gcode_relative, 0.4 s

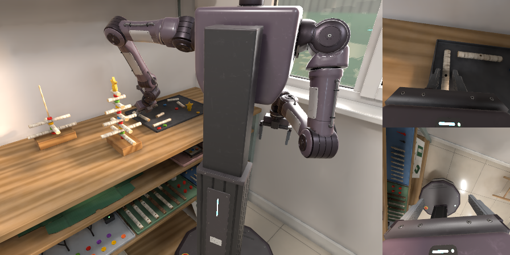R 307 -105 23, 0 0 -100, 0 -100 0, 110. L 278 645 37, 23 63 -74, 94 -34 1, 31. Base. Camera -751 -184 611, 80 39 -47, 43 -90 -1

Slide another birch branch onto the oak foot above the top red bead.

T2 G91 G1 X0.2 Y-0.1 Z-12.5
